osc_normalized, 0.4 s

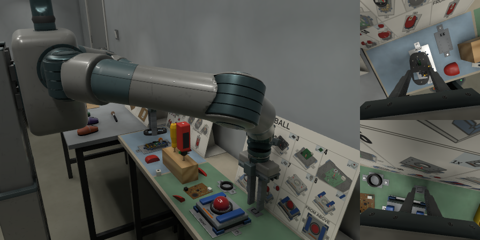R 564 -401 35, 0 0 -100, 6 -100 0, 31. L 465 233 83, 0 0 -100, -19 -98 0, 60. Base. Camera -13 -1050 656, 41 84 -36, 89 -45 -3

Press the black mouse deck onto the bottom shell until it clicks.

[0.000, 0.000, 0.000, 0.000, 0.000, 0.000, 0.52, -0.021, -0.058, -0.150, 0.003, 0.003, 0.170, 0.19, 0.000, 0.000, 0.000]
